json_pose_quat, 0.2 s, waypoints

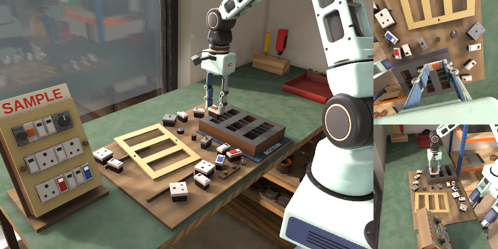R 471 -216 131, -1 2 -100, 98 -22 -1, 43. Base. Camera -5 668 611, 48 -73 -49, -83 -56 2
{"arm": {"position": [0.471, -0.216, 0.131], "rotation": [0.010, -0.780, -0.626, -0.004], "gripper": 0.043}, "base": [0.000, 0.000, 0.000]}

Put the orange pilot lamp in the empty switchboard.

{"arm": {"position": [0.470, -0.252, 0.125], "rotation": [0.003, -0.778, -0.628, -0.004], "gripper": 0.036}}
